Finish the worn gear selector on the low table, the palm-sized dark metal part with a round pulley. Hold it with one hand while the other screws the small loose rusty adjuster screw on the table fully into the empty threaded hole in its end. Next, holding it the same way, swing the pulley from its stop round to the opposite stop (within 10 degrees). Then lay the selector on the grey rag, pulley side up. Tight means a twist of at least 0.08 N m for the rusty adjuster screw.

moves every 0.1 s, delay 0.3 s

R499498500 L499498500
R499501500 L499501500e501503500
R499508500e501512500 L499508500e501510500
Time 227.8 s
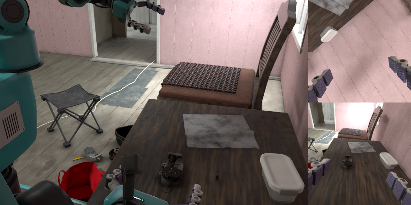C526 R505590357533529590593509463116e430500337 L504549517589537473541464584116e412449494

R499517500e501520500 L499517500e501519500
R500522500e501525500 L499522500e501524500
R500520500e501523500 L499520500e501522500
R499512500 L499512500e500515500
R499505500 Le500507499
hold
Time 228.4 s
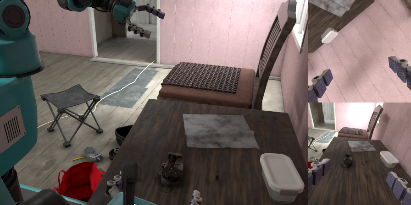C526 R505595357533529590593509463116e430504337 L504554517589537473541464584116e413453494

hold
hold
hold
hold
R499499501499500498500 L499502495502504499500
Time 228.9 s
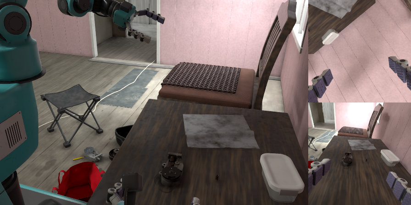C526 R505598357533529590593509463116e430508337 L503558517589537473541464584116e412457494

R500500502499499497497 L500506489505509498496
R500501506497498494500 L502514480510517497500
R501503509496496490493 L503521472515524496494
R502504513494495486500 L504526465519530495500
R503506516492494482494 L504528462520533495497
R504507520491493478500 L504529460521534495500
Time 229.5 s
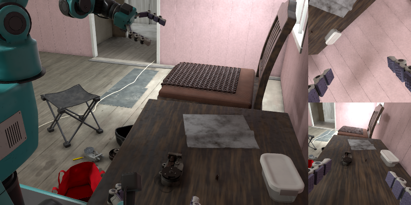C526 R505599358533529590593506464113e431508337 L504560515587537467547459578112e415458496

R505509524489492474494 L504529461521535495497
R505510526488491472500 L503529460521535494500
R505511527487490471493 L503529461521535495497
R505511527487490470500 L503530461521535495500
R506511527487490470494 L504530461521534495497
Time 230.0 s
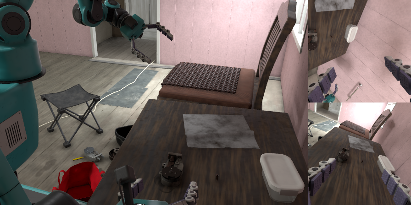C526 R506602365533531589594478473097e433509340 L506571500570544444569438538104e426465502

R506511527487490470500 L504530461521534494500
R506510527487490470494 L503529462521534494500
R505510528487490470500 L503529462521535494497
R505510528487490470495 L503529462522535495494
R505511527487490470500 L504529463522534495500
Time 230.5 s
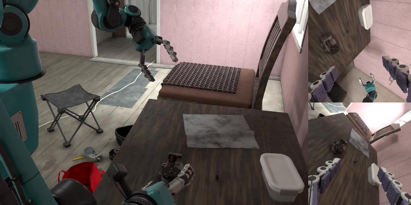C526 R509607376534533588578438493084e437510346 L508584484543558431569429483097e437469499

R505510526487491471495 L504529462522534494500
R504509524488491473500 L504529463521534494500
R504508522490492476500 L504529463521534494495
R503506517492494480500 L504529463521534494500
R503505514493495484497 L505529463521534494497
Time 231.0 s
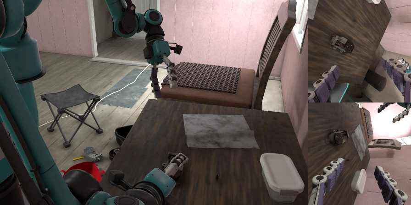C526 R512612387536534587546412516068e440512352 L510597469516577438542438434091e446472489

R501503510495497489500 L505529463522534494500
R501501506497498493500 L505529463522534494497
R500500503498498496500 L505529463522534494500
R500499501499499498500 L505528463521534494497
L506528464521534494500
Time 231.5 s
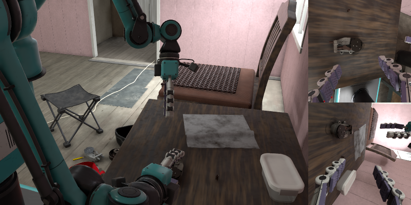C526 R513615394538534586518406529065e443514356 L512610454497592460499460408083e454477474

L506530465520533494497
L504540472517526495500
L501549481512518497500
L499547491506510498500
R499498501 L499537497
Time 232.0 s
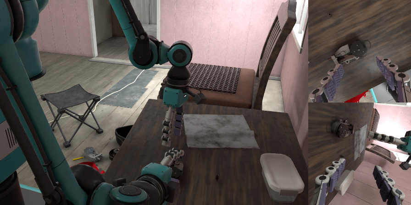C526 R513615395538535586515406531065e443514356 L515624438494600495449492415074e461487452

R499498501 L499521500
L499509500
hold
hold
hold
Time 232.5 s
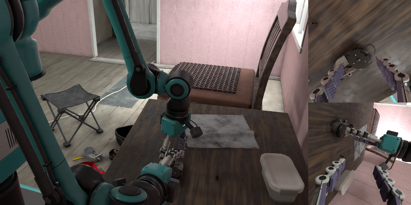C526 R513615395538535586515406531065e443514356 L515640434496600503438500421074e467499447

hold
hold
R499498500 L499498500
R499497500 L499497500
hold
hold
R499498500
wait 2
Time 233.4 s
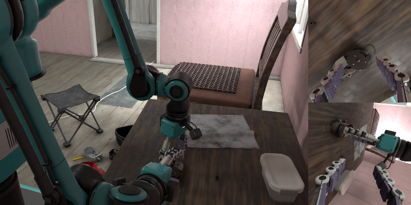C526 R513615395538535586515406531065e443514356 L515640434496600503439500421074e467498447

L499507504501500501497
L499516507502499501497
L499525508
L499529506
L499524503
L498516502
L499507501
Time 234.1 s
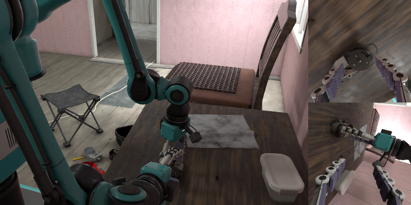C526 R513615395538535586515406531065e443514356 L515644436495600504439500421071e469502447

hold
hold
L499499500500500500460
L499499500500500500460
L499498500500500500460
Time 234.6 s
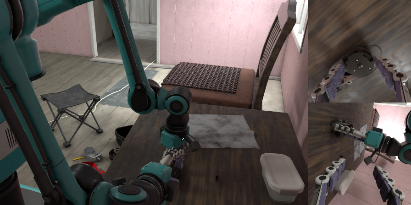C526 R513615395538535586515406531065e443514356 L514651437495600505439500421071e471509446

L499499500500500500490
L500499500500500500490
L500499500500500500490
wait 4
L499496500
R500499501 L499491499
R500499502 L500475499
R500499503 L502459498500497501500
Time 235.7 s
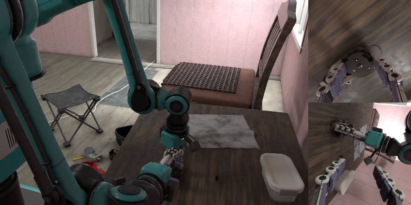C526 R513615395538535586515406531065e443514356 L514651437495600505439501421061e471508446

R501500504 L509453491499487503500
R501500505 L516458483498476506500
R502501506 L523466476497467508500
R502501506 L526472473496463509500
R502501506 L527475472496461509500
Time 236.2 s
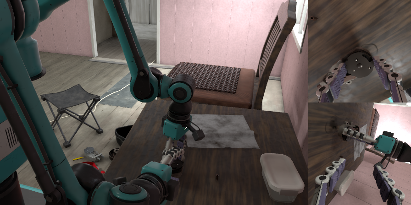C526 R514615396538535586515406531065e443514357 L516640435492600503445498416061e468501447

R502501506 L527476472496461509500
R502501506 L528477472496461509500
R502501506 L528477472496461509500
R502501506501500500500 L528477472495461509500
R502501506 L528477472495461509500
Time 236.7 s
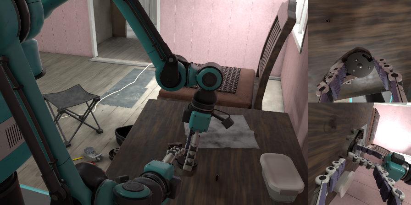C526 R515616399538535586515406531065e444515358 L527630424481598491495490401061e468500448

R502501505 L527477473495462509500
R501500504 L525479475496464508500
R501499503 L520483480497471507500
R500499502 L514487486498480505500
L508491492498488503500
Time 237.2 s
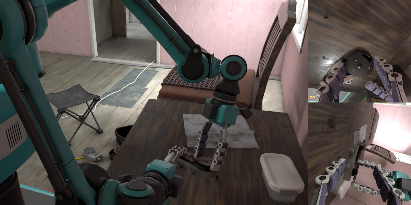C526 R516618401538534586515406531065e445517360 L538622413478594473549487414061e470503450

hold
hold
L499497499500500500500
hold
hold
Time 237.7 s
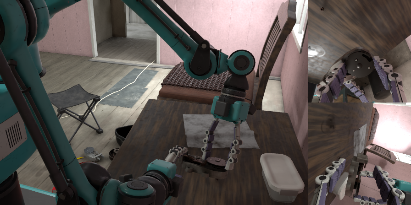C526 R516618402538534586515406530065e445517360 L543618408480592465568488428061e471505450

hold
R502501507
R506505515500499499497
R509509522
R510510525499499499500
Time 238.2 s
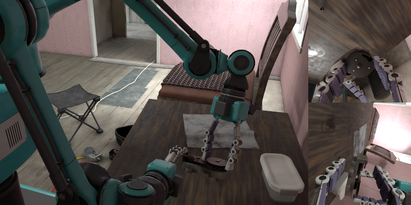C526 R516618402538534586515406530065e445517360 L543618408480592466568488428061e471505450

R508508521
R505505515
hold
hold
hold
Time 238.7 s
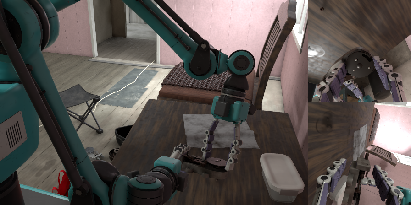C526 R520622410537534586514406531062e447521365 L543618408480592466568488428061e471505450

R499499500500500500460
R499498500500500500460
R499498500500500500460
hold
R499498500500500499460
R499499500500500499490
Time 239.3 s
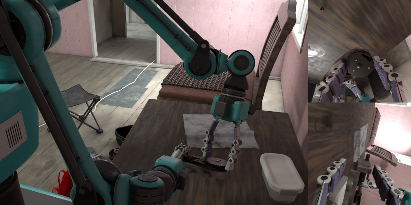C526 R520622411538534586514406531057e447522366 L543618408480592466568488428061e471505450

R500499500500500499490
R500498500500500500490 L500497500501500501500
hold
R499498500
hold
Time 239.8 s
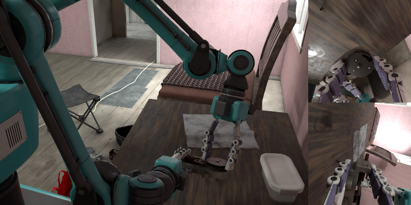C526 R520622411538534586514406531040e447522366 L543618408480592465568487428061e471505450

hold
hold
hold
L499498500500500500512
hold
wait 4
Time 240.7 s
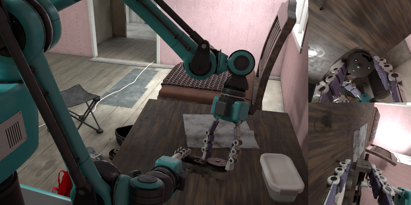C526 R520623411538534586514406531040e447522366 L543618408480592465568487428070e471505450

L499497500
L500495501
L502485506
L506471513501499500500
R499497499501502502500 L510471525504494499488
R500497498503505507500 L513489540509486497500
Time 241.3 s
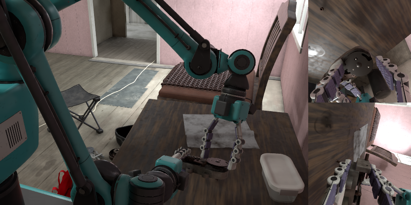C526 R520623411538534586514406531040e447522366 L543617408480592465568488428073e471505450

R500497497507509515500 L515511552513479496477
R500496495510512522500 L515529558516474495500
R500495494513515528500 L513540554517472495482
R501495493514517531500 L510551543518472494500
R501495493515518532500 L507559529517473494492
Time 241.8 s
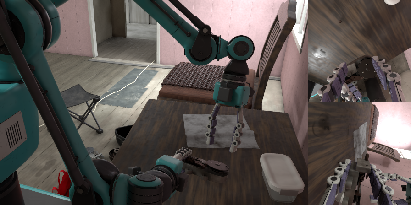C526 R520622410539535585526407526040e447521366 L548614422487595472578493438051e469499454

R501495492515518532500 L503563516516476495500
R500495492515518532500 L501556507513480496500
R500495492515518532500 L500542502510485497500
R500494493515518532500 L499526500507491498500
R500494493514518532500 L499513500
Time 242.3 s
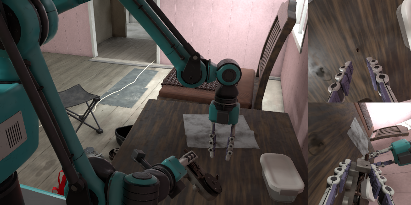C526 R521621408543536583568426497040e447519366 L552636436500600492595497470033e473508455

R500494493514518532500 L499504500502498499497
R500495493514518532500 L499500500
R500495493514517529500
R500496494512514525500
R500496496508510518500
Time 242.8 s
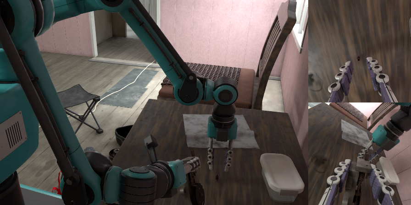C526 R521620405545541579588467466040e446515365 L552645436503600500598497480033e475516452

R500497497504506510500
R499497499
hold
hold
hold
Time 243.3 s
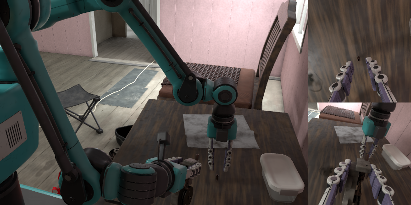C526 R522619403546544577586498450040e445513365 L552645436503600500598497480030e475516452

L499507500500501501497
L499515500500502501494
L498522500500503502500
L498524499500503501500
L498519499500503501500
L499513499
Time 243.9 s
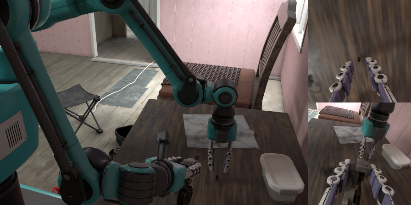C526 R522619403546544577586499449040e445512365 L552648436503600500598497479024e476518452

hold
hold
R499498500501500501500
L499498500500500500476
hold
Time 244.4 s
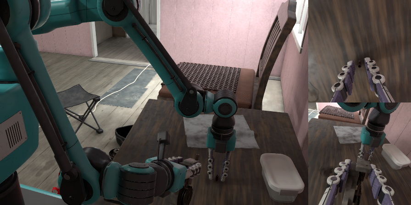C526 R522619403546544577586499449040e445512365 L552655436501600500597499476024e477526451

hold
hold
hold
hold
L499488500499497501500
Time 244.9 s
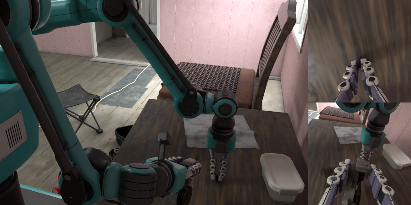C526 R522620403546544578586500449040e445513365 L551656436501600500597499476007e477526451

L499476500499494502500
L499457500498489504500
R499497499 L499441500497485506500
L499430500496482507500
L498426499496480508500
L495426495495477509500
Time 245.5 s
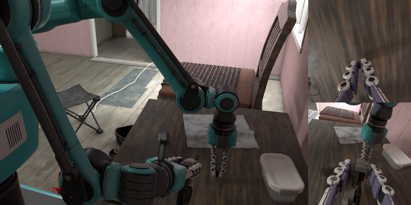C526 R522620403546544578586500449040e445513365 L551650436499600499598501482007e476521452

L490428490495473511500
L482435481494469512500
L475445472493466514500
L469456464493464515500
L465465460492463515500
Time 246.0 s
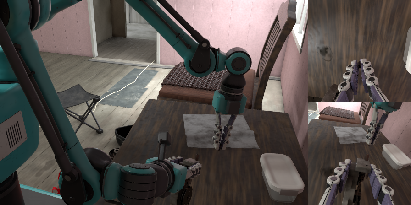C526 R522619403546544578586500449040e445513365 L550622435489599491599512510007e471504455

L463470458492463515500
L462475458492464515500
L465488459493469513500
L470503462495476511500
L479511472497485507500
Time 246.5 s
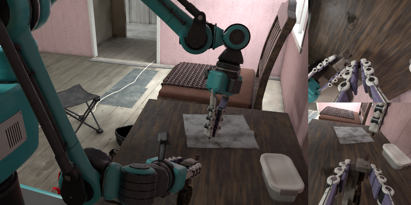C526 R522620403546544578586500449040e445513365 L539604422479594473578532553007e465491455

L487513483
L493508492
hold
hold
L499499499
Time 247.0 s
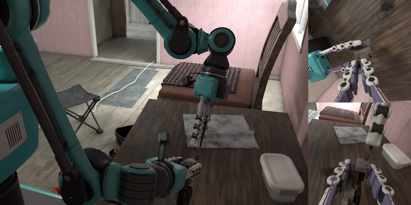C526 R522620403546544578586500449040e445513365 L528604408477589461553545572007e462488452

hold
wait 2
L499502499
L499506497
L499509495
L498509495
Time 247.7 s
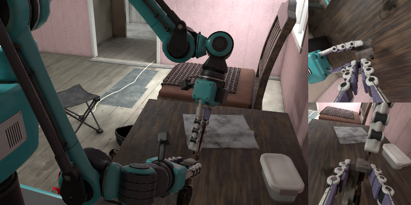C526 R522619403546544578586500449040e445513365 L527606407477589460552546572007e462489452

L498506496
L498504498
L498502498
L499501499
L499500499
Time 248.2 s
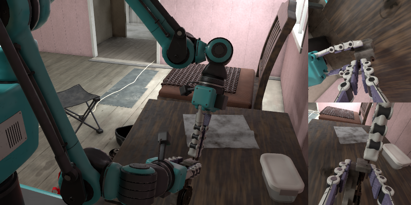C526 R522619403546544578586500449040e445513365 L527609406477589460552546572007e463491451

L499500499499503498500
L499499500495519491500
L499499500490537483500
L499499500487552477500
L499499500485558474500
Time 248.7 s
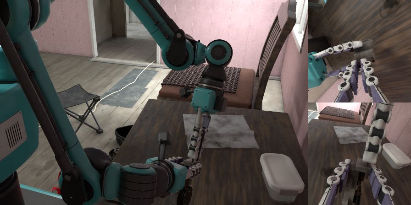C526 R522620403546544577586500449040e445512365 L527610405477589460554545571007e464492450

R499497500500500499500 L499499500485560473500
L500499500484561473500
L500499500484562472500
L500499500484562472500
L500499500484562472500
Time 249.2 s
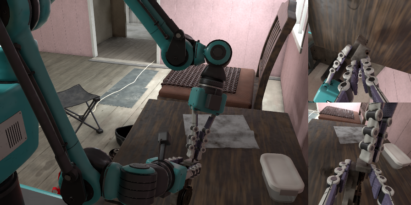C526 R522620403546544577586500449040e445513365 L527610405477589460596527506007e464491450

L499499499484561472500
L500499499484561472500
L500499499485561472500
L500499500485562472500
L500499500485562472500
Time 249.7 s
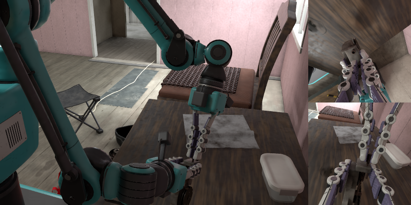C526 R522620403546544577586500449040e445512365 L527610405477589460568485428007e464492450

L500499500484562472500
L500499499484561473500
L500498499484561473500
L500498499484561472500
L499498499484562472500
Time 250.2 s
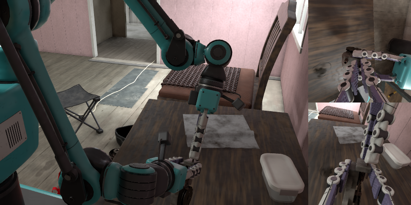C526 R522620403546544577586500449040e445512365 L527610405477589460480456413007e464492450

L499498500484562472500
L500499499484561472500
L500499499484561472500
L500499499484561472500
L499498499485558473500
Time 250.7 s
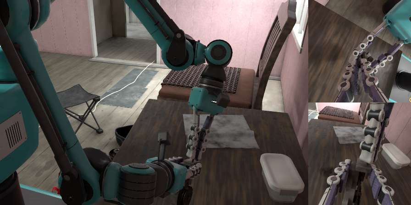C526 R522619403546544577586500449040e445512365 L527610405477589460410465473007e464492450

L499498500489543481500
hold
hold
L500499499499503498500
hold
